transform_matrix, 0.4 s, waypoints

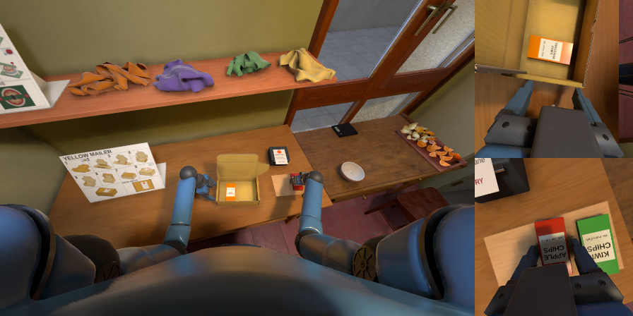R 525 -368 30, 38 0 -93, 0 -100 0, 68. L 439 134 80, 1 -38 -93, -100 0 -1, 79. Base. Head 0 56. Camera 100 0 913, 56 0 -83, 0 -100 0
right matrix: 0.926 0.005 0.377 0.525 0.005 -1.000 0.000 -0.368 0.377 0.002 -0.926 0.030; gripper: 0.068
left matrix: -0.006 -1.000 0.008 0.439 -0.925 0.002 -0.380 0.134 0.380 -0.010 -0.925 0.080; gripper: 0.079
base: 0.000 0.000 0.000
head: -0.001 0.977

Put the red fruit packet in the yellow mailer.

right matrix: 0.926 0.005 0.377 0.525 0.005 -1.000 0.000 -0.368 0.377 0.002 -0.926 0.029; gripper: 0.062
left matrix: -0.003 -1.000 -0.001 0.439 -0.927 0.003 -0.375 0.134 0.375 0.000 -0.927 0.077
head: 0.002 0.977
